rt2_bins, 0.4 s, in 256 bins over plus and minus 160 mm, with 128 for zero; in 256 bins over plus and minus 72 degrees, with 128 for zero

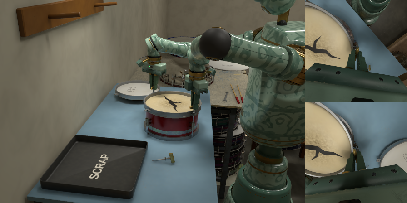R 556 -97 160, -1 -1 -100, 88 -48 -1, 8. L 361 101 161, 0 -1 -100, -49 87 -1, 8. Base. Camera 388 1234 649, 12 -91 -39, -99 -14 2

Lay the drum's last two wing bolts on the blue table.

0 128 128 128 129 128 143 117 128 128 128 128 128 143 117 128 128 128
